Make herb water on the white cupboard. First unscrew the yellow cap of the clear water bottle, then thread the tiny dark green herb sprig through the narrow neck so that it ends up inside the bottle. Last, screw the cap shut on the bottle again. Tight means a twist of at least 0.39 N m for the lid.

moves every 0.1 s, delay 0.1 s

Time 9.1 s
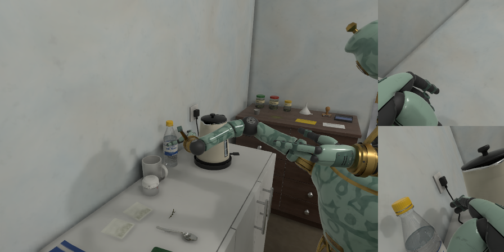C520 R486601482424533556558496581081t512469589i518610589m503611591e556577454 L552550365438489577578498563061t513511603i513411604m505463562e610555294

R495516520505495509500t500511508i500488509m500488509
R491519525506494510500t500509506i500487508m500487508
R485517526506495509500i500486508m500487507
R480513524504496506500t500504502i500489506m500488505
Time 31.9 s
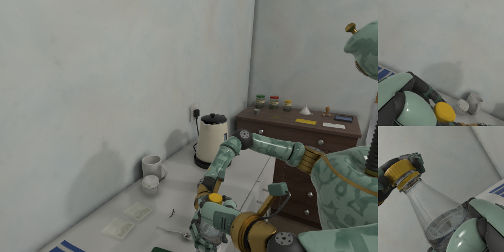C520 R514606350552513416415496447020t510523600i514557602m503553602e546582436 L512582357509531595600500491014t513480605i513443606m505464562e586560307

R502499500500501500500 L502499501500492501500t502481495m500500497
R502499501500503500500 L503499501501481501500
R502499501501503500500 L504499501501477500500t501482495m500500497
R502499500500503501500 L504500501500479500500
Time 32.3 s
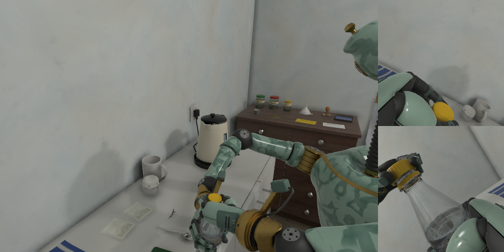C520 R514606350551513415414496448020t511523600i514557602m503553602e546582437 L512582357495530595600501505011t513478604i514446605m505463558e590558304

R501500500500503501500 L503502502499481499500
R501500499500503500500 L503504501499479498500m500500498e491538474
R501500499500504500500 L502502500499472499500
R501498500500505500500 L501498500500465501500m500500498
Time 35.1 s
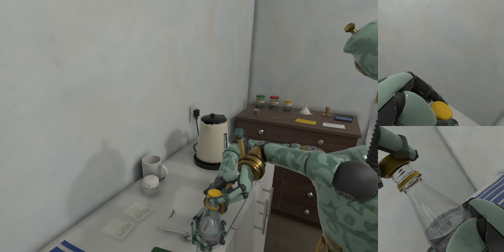C520 R512606350529513405405496470020t510523600i514557602m503553602e547593446 L510580356407530480479500598009t513476604i514448604m505463553e577563344

hold
L503492499
R504499500 L503484497
R505499507500502500500 L506485491500501500500
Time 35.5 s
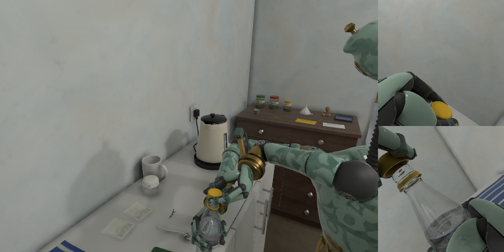C520 R512606350529513405405496470020t510523600i514557602m503553602e547593446 L510579356407530480479500598009t514476604i513448604m506462552e577563344

R506499516500504500500 L510490485500502500500e508487486
R507499524500507499500 L512495480500502500500e511484483
R507499530499508499500 L512498479e511486483
R506499532499508499500 L511500481500501500500e510489486
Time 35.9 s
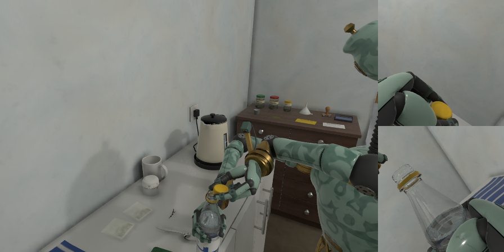C520 R513606357523511403403497476020t510523600i514557602m503553602e550590452 L513574350406530483482500598009t514476604i513448604m506462552e581556338

R505499532499508499500 L509500484500501500500e510491489
R505499531499507499500 L506500490e505495494
R505499531499507498500 Le500500499
R505500532499508498500
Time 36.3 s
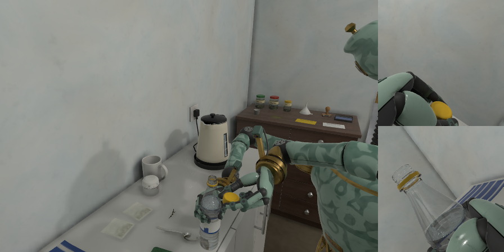C520 R514606372511509401401499489019t510523600i514557602m503553602e559590463 L516574344406530484483500599009t514476604i513448604m506462552e586551333

R505501531499507499500
R504506523500505500500
R504510514 L502500498t500485495
R503509506
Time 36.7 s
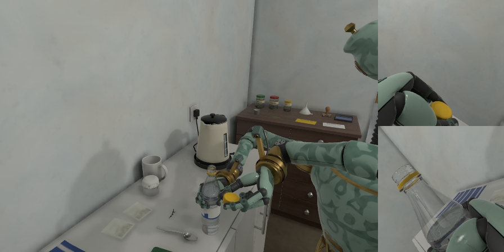C520 R514608386501506400400501499019t510523600i514557602m503553602e569593471 L516574344406530484483500599009t514476604i513448604m506462552e586552333

R502505500
R502502498
hold
R501502498500500499500
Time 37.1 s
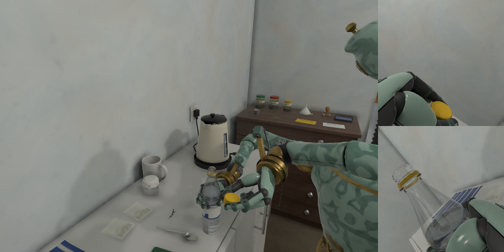C520 R515610388501507400400500499019t511523600i514557602m503553602e570594472 L517574344406530484483500599009t514476603i513448604m506462552e586552332

hold
hold
hold
hold
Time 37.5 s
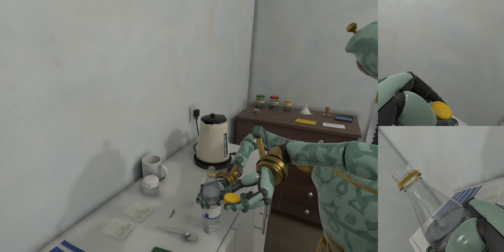C520 R515610388500507400400500500019t512523600i514557602m503552602e570594472 L517574344406530484483500599009t514476603i513448604m506462552e585552333

L500500499
hold
Lt499484495i503515495
hold
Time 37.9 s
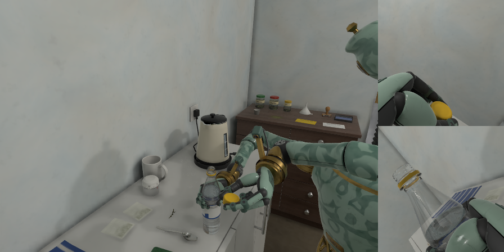C520 R515610388500507400400500500019t512523600i514557602m503552602e570594472 L516574344406530484483500599009t514476603i513448604m506462552e585552333

Rt505536482i503476492
hold
R501501498
Rt502520494i501488498m500498499
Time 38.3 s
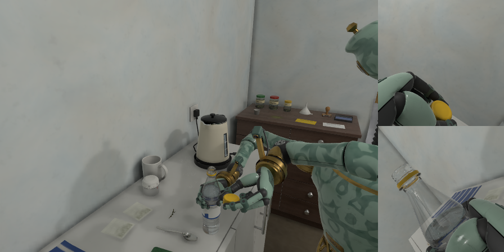C520 R515610388500507400400501500019t512523600i515557602m503552602e570594472 L516574344406530484483500599009t512476603i514448605m505462552e585552333

Rt501500500i499500500m500499500 L501500499
R502501498t501499500i499501500m500501500
Rt501499500i499501500m500503500 Lt502484495
Rt500499500i499501500m500504500
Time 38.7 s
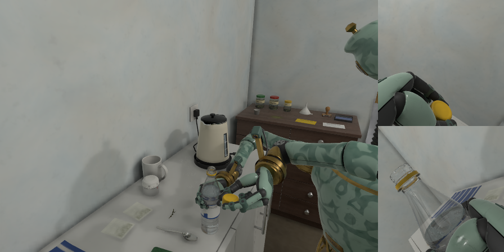C520 R514610388501507400400501500025t511519601i515560603m503553603e570594472 L516574344406530484483500599009t512476603i514448605m505462552e585552333

Rt500494501i499507501m500512501
Rt500482503i501519502m500524501
Rt501473501i502526500m500529501
Rt501464493i504537490m501529498 Lt503484495
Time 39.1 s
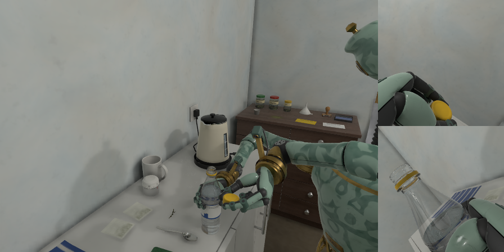C520 R514610388501507400400501499045t512511603i514570605m503567604e570595472 L516574344406530484483500599009t512476603i514448605m505462552e585552333

Rt502470489i505533484m501520496
Ri503521487
Rt501493495i500498501m500505498
Rt500497496i499492504m500505497
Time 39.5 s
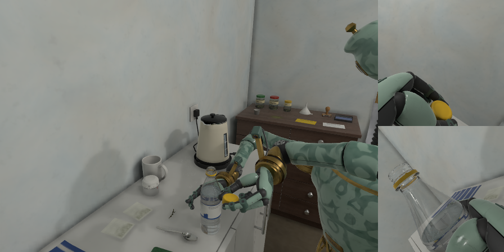C520 R514611388501507400400501499081t514473595i519609593m503596602e570595472 L516574344406530484483500599009t513476603i514448605m506462552e586552333

R502499498t500500498i499493503
Rt499502499i500500499
Rt499504503i500494503m500499501
Rt498504503i500487506m500497502
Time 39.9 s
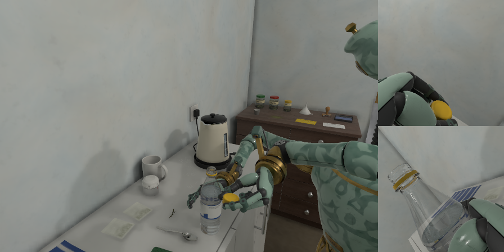C520 R514611388501507400400501499081t515471591i518599600m503600599e570595472 L516574344406530484483500599009t513476603i514448605m506462552e586552333

Rt499504502m500497501
Rt499503502m500497501
Rt500502501i499500500m500499500 Lt503484495
Rt501500500i500504498m500502499
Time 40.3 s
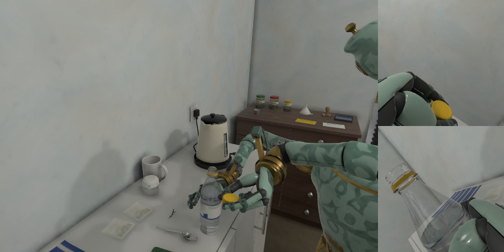C520 R514611388501507400400501499081t514474593i518589604m503597600e570594472 L516574344406530484483500599009t513476603i514448605m506462552e586552333

Rt500497498i500506498m500504499
Rt501496497i500506497m500505498
Rt501497497i500506497m500505497
Rt500497496i500512491m500509492
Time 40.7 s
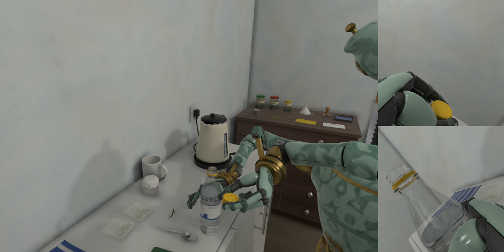C520 R514611388501507400400501499081t514472592i518594602m503600599e570595472 L516574344406530484483500599009t514476603i514448605m506462552e586552333

Ri500519483m500509492
Rt498499499i500517483
Ri500508493m500503498
Rt499500500i500500501
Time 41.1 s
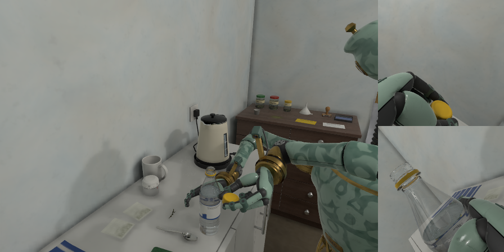C520 R514611388501507400400501499081t514469589i518611588m503610591e570595472 L516574344406530484483500599009t514476603i514448605m506462552e586552333

R502499499i500497504
R502499502i500497503
R502499505
R502499507
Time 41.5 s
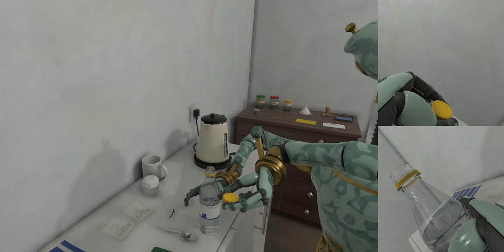C520 R514611389501507400400501499081t513469589i518611589m503611591e571595473 L516574344406530484483500599009t514476603i514448605m506462552e586552333

R502499512
R502498518
R502497522
R502495525
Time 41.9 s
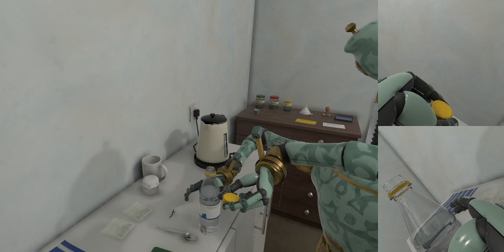C520 R514610395500507400400501500081t513469589i518610589m503611591e576596475 L516574344406530484483500599009t514476603i514448605m506462552e586552333

R502495525
R502497519
R501498514
R501498513
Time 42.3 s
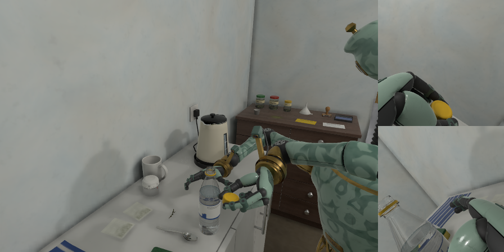C520 R514608406500507400400501500081t513469589i518610589m503611591e583598478 L516574344406530484483500599009t514476603i514448605m506462552e586552333

R502497512
R502497507
R502498502
hold
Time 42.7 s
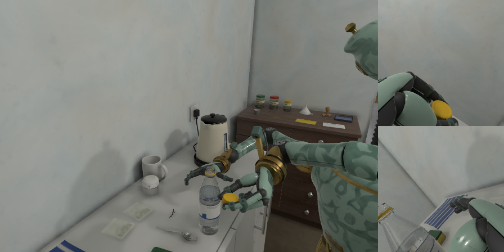C520 R514608411501507400400501500081t513469589i518610589m503611591e585597479 L516574344406530484483500599009t514476603i514448605m506462552e586552332

hold
hold
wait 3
R501499498
hold
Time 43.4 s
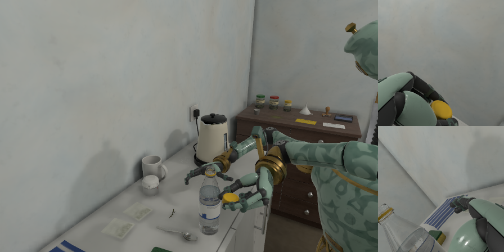C520 R514608411501507400400501500081t513469589i518610589m503611591e586597479 L516574344406530484483500599009t514476603i514448605m506462552e586552333

R502499499
hold
Ri500499501m500499500
Rt500503504i498495505m500488505
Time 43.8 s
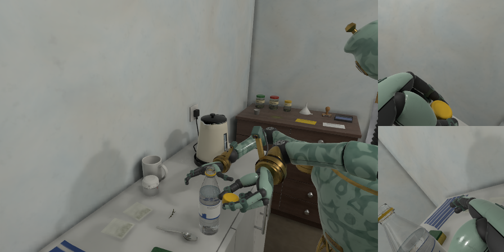C520 R515607411501507400400501499081t513469589i518610590m503611591e586597479 L516574344406530484483500599009t514476603i514448605m506462552e586552333

Rt501510509i497488510m500453503
Rt502515512i496482512m501434484
Rt502517510i497483509m502444470
Rt501512506i498489505m502471469
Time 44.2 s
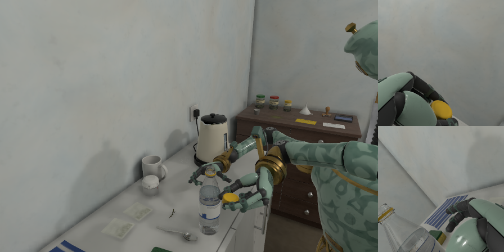C520 R515607411501507400400501499081t514480599i514597600m504554587e586597479 L516574344406530484483500599009t514476603i514448605m506462552e586552333

Rt498507503
hold
hold
hold
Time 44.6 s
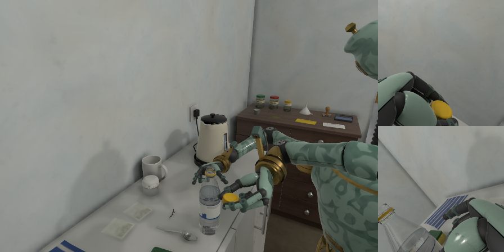C520 R515607411501507400400501499061t512489603i513589604m505537563e586597479 L516574344406530484483500599009t514476603i514448605m506462552e586552333

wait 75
Lt503484495i501514495
hold
hold
hold
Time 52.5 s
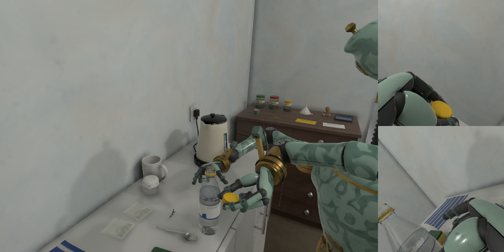C520 R515607411501507400400501499061t512489603i513589604m505537563e586597479 L516574344406530484483500599008t516476603i514448605m506462552e586552333

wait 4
Lt500485495
hold
hold
R490504501t500506501i499493502
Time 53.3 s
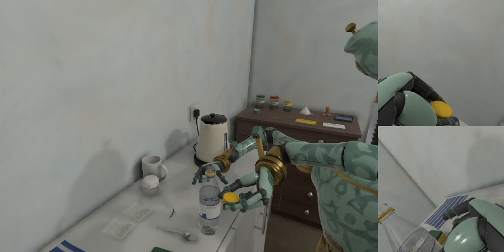C520 R515607411501507400400501499061t512489603i513589604m505537563e586597479 L516574344406530484483500599008t516475603i513448605m506462552e586552333

R478509503t501508501i500491500
R472511503t501511497i500485491 Lt499485495
R469513504t500510494i500491491
R469513504502501500500t500507494i500490488
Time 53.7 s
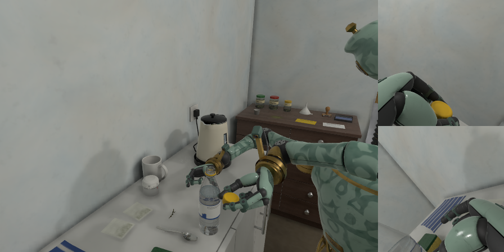C520 R506611412501507400400501499048t513496604i513577603m505537563e578597476 L516574344406530484483500599008t516475603i513448605m506462552e585552332

R472514503506501500500t501503493i501490494
R478513501510502499500t496497492i501489496
R485511500512503499500i501496499
R491509499513503500500t498499488i500497500
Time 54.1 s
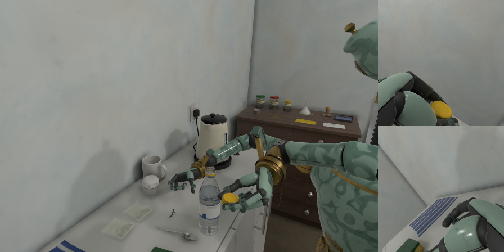C520 R493618413500515401400502500029t514509604i514564592m505537563e567597470 L516574344406531484483500599008t515476603i513448605m506462552e586552332

R494508498514502500500t500508492
R496507498514502499500t501510495i500498500
R497507499514502499500t500503500i500496499m500500499
R498507498514502500500t500509498i502487495m500500498
